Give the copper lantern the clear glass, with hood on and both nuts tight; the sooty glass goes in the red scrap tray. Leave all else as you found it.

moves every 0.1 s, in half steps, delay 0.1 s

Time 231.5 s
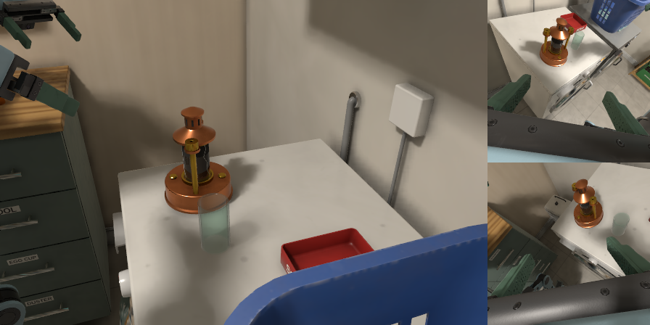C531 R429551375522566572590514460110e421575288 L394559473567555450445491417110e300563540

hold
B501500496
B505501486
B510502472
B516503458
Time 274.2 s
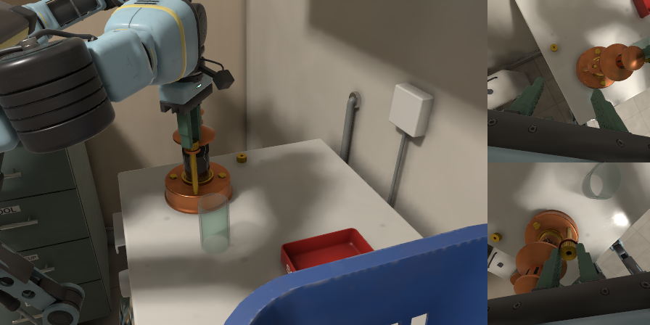C531 R471594421500600501474501404024e449540347 L462577468539591486465500406072e407543543

R500500500500382500500
R500500500500384500500
R500500500500384500500e502510502
R500500500500382500500
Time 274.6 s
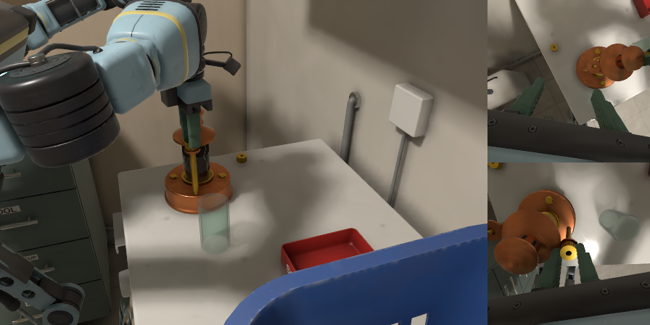C531 R471594421500600501558501418024e449544347 L462577468539591486465500406072e407543543

R500500500500384500500
R500500500500384500500
R500500500500384500500
R500500500500382500500
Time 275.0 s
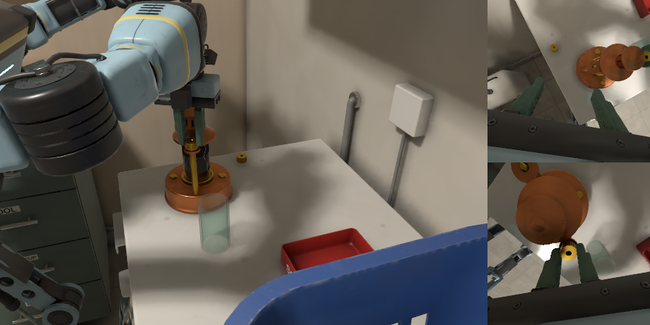C531 R471594421500600501600500492024e450546347 L462577468539591486465500406072e407543543

R500500500500382500500e500502498
R500500500500384500500
R500500500500384500500
R498502500500384500500
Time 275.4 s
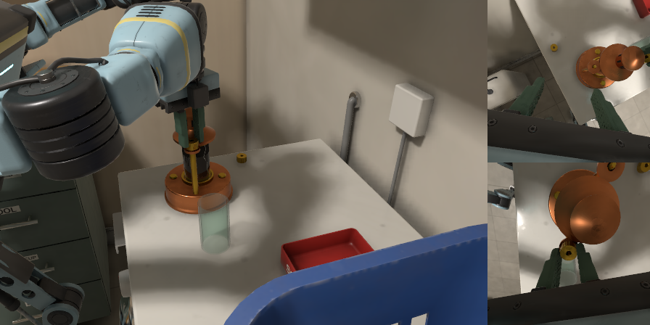C531 R471594421500600501569499572024e450548347 L462577468539591486465500406072e407543543

R498502500500384500500
R498502500500382500500
R498502500500384500500
R498502500500384500500
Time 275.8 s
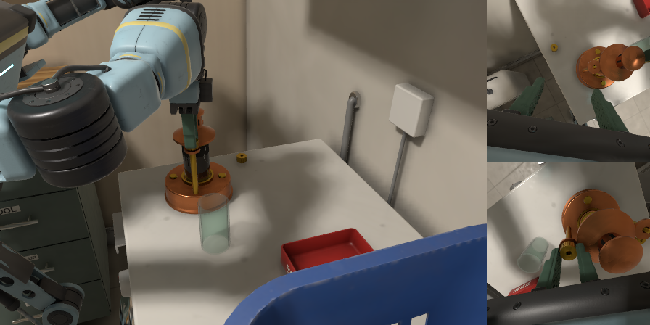C531 R471594421500600501488499599024e450550347 L462577468539591486465500406072e407543543

R498502500500384500500
R498502500500390500500
R498502500500430500500
hold
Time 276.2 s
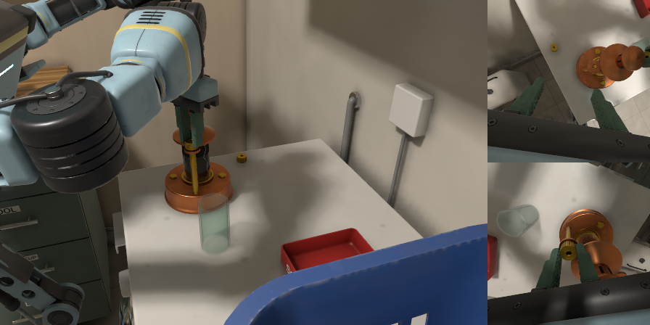C531 R471594421500600501417500556024e451552347 L462577468539591486465500406072e407543543

hold
hold
R500502500500548500510
R500502500500598500507e500492502
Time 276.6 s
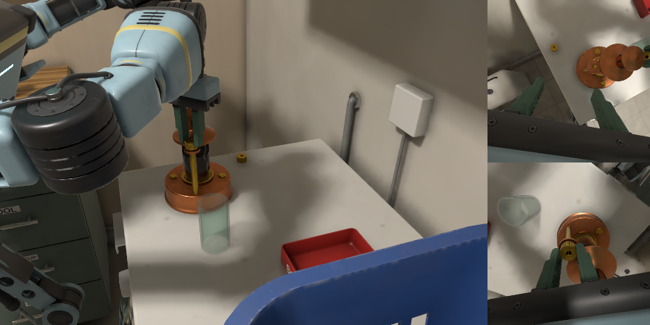C531 R471594421500600501412500547024e451552347 L462577468539591486465500406072e407543543

R500502500500616500500
R500500500500616500500
R500498500500618500500
R500500500500616500500e498488498
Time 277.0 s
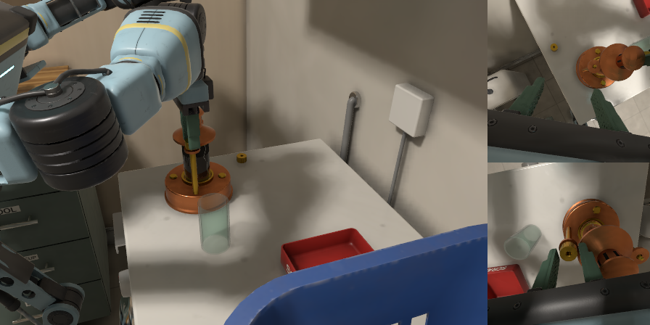C531 R471594421500600501472499596031e451551347 L462577468539591486465500406072e407543543

R500500500500616500500
R500500500500616500500
R500500500502616500500
R500498500502616500500
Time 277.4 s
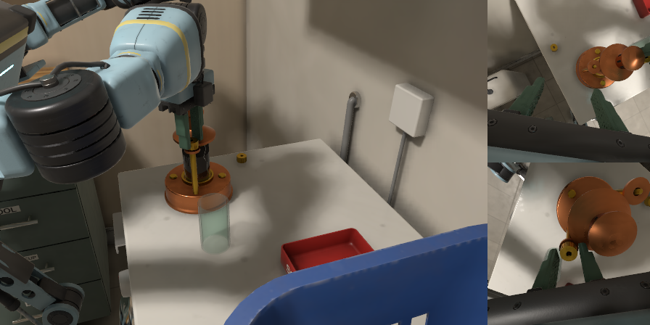C531 R471594421500600500556500583031e450549347 L462577468539591486465500406072e407543543

R500500500500616500500e498488498
R500500500500616500500
R500500500500616500500
R500500500500616500500
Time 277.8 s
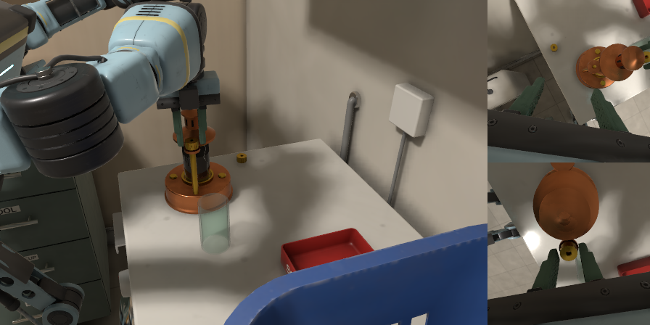C531 R471594421500600501600500509031e450546347 L462577468539591486465500406072e407543543

R500500500500616500500e498486502
R500500500500618500500
R500500500500618500500
R500498500500616500500
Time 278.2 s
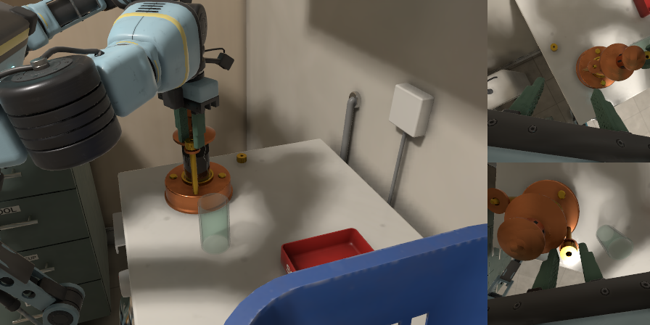C531 R471594421500600501570501429031e450544347 L462577468539591486465500406072e407543543

R500500500500616500500
R500500500500616500500e496480501
R500500500500616500500
R500500500500616500500
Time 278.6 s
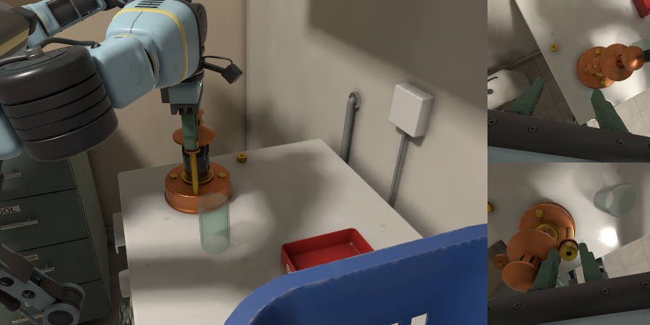C531 R471594421500600501490501400031e449541347 L462577468539591486465500406072e407543543

R500502500500616500500
R500500500500616500500
R500500500500616500500
R500500500500602500482e495480505
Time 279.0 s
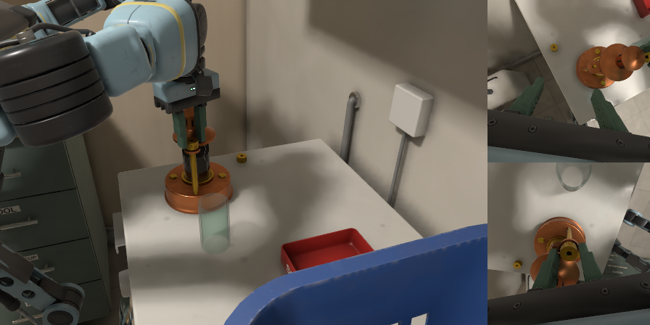C531 R471594421500600501417501444031e448538347 L462577468539591486465500406072e407543543

R500498500500520500500
R500500500500432500500
R500500500500390500500
R500500500500384500500
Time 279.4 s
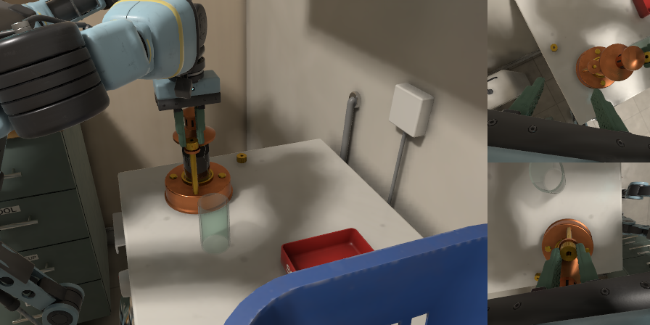C531 R471594421500600501409501459024e448536347 L462577468539591486465500406072e407543543

R500500500500384500500
R500500500500382500500
R500500500500384500500
R500500500500384500500
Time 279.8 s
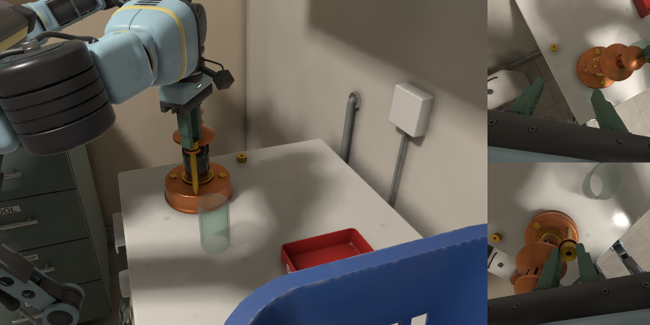C531 R471594421500600501474501403024e449541347 L462577468539591486465500406072e407543543

R500500500500384500500
R500500500500382500500e502508500
R500500500500384500500
R500500500500384500500
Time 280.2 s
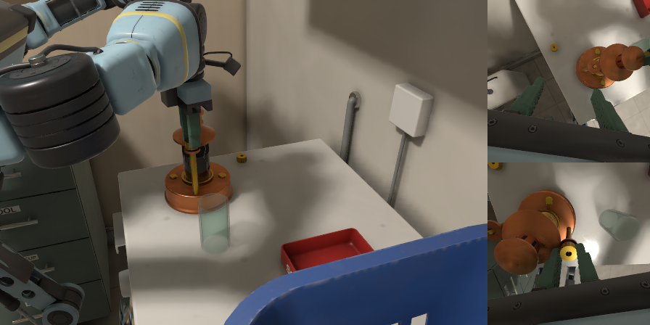C531 R471594421500600501558501418024e449544346 L462577468539591486465500406072e407543543

R500500500500384500500
R500500500500382500500
R500500500500382500500
R500500500500384500500
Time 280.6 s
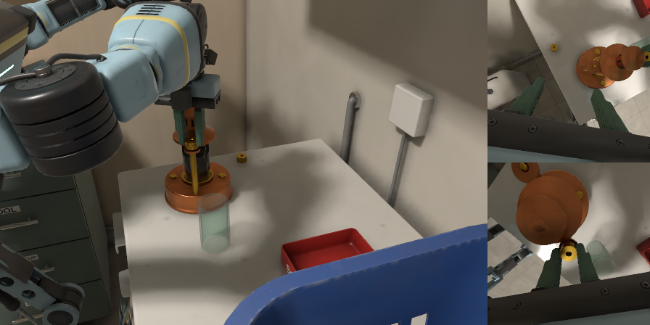C531 R471594421500600501600500493024e450546347 L462577468539591486465500406072e407543543

R500500500500384500500
R500500500500382500500
R500500500500384500500e500502500
R500500500500384500500
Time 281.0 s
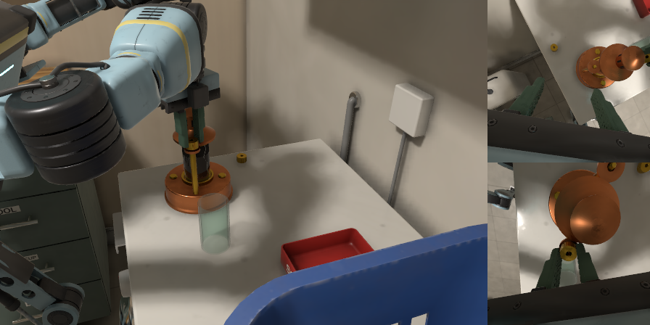C531 R471594421500600501569499572024e450549347 L462577468539591486465500406072e407543543

R500500500500384500500
R500500500500384500500
R500500500500382500500
R500500500500382500500
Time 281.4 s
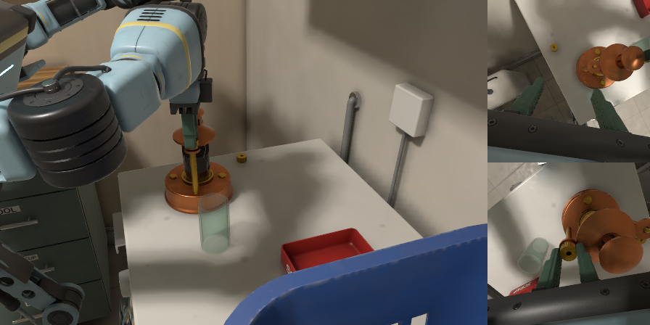C531 R471594421500600501489499599024e450550347 L462577468539591486465500406072e407543543

R500500500500384500500
R500500500500398500510
R500500500500480500507
R500502500500568500500
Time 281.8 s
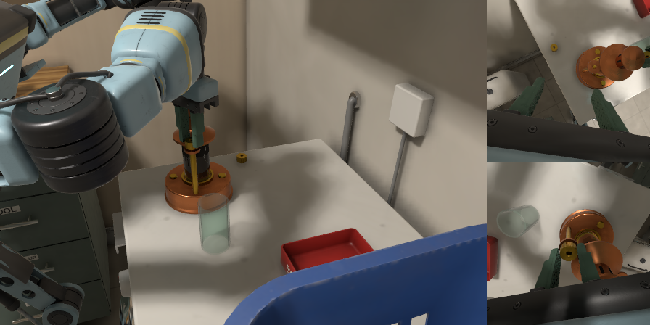C531 R471594421500600501419500558033e451552347 L462577468539591486465500406072e407543543

R500500500500610500500e500490500
R500500500500616500500
R500500500500616500500
R500498500500616500500
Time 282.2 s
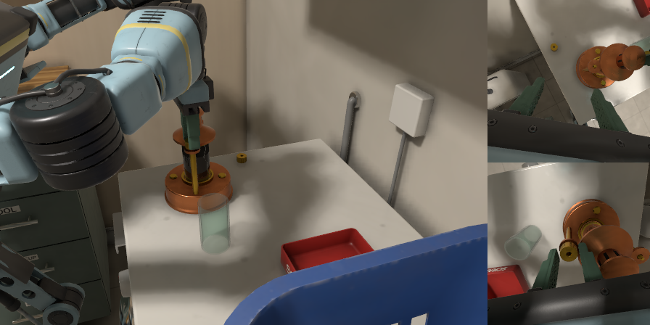C531 R471594421500600501473499596031e451551347 L462578468539591486465500406072e407544543

R500500500500618500500
R500500500500616500500e498488498
R500500500500616500500
R500500500500616500500
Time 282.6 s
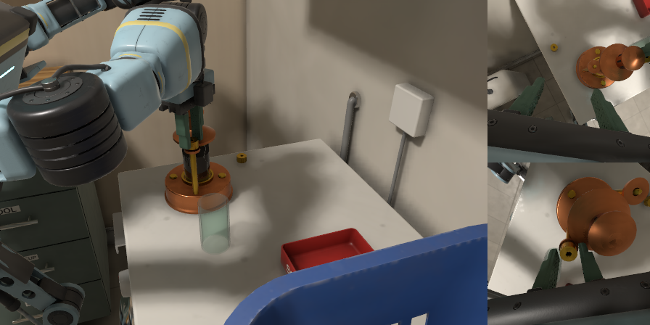C531 R471594421500600501557500582031e450549347 L462577468539591486465500406072e407543543

R500502500500616500500
R500500500500616498500
R500500500500616500500e498486498
R500500500500616500500
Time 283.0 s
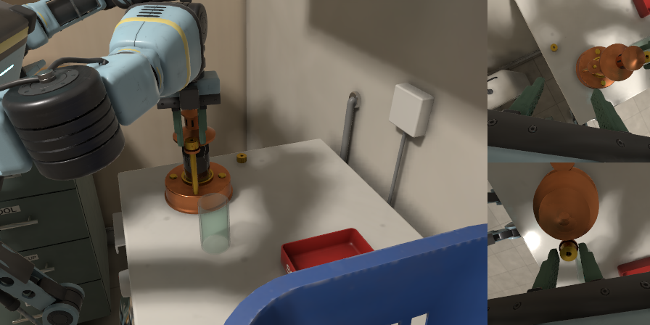C531 R471594421500600501600500509031e450547347 L462577468539591486465500406072e407543543

R500498500500616500500
R500500500500618500500
R500500500500616500500
R500500500500616500500e496480499
